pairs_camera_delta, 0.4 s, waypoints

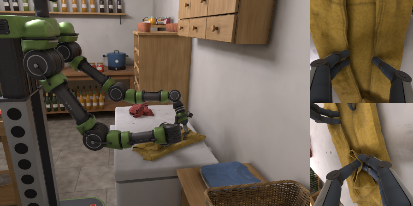R 58 212 1209, 2 58 82, 37 75 -54, 0, tips 0 -7 145, 12 2 147, -12 4 147. L 157 194 1331, 1 94 35, 49 30 -82, 50, tips 0 34 145, 12 -33 146, -12 -33 147. Base. Camera 1484, 1 -95 -32

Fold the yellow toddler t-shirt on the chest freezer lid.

R: position x=+5 y=+6 z=-2 rotation rx=-0.1 ry=+0.0 rz=-0.1 grip=+1 thumb thumb_x=+0 thumb_y=+28 thumb_z=-17 index index_x=+0 index_y=-23 index_z=-13 middle middle_x=+0 middle_y=-24 middle_z=-14 | L: position x=+0 y=+0 z=+0 grip=+1 thumb thumb_x=+0 thumb_y=+1 thumb_z=+0 index index_x=+0 index_y=+0 index_z=+0 middle middle_x=+0 middle_y=+0 middle_z=+1 | base forward=+0 left=+0 turn_left=+0.0
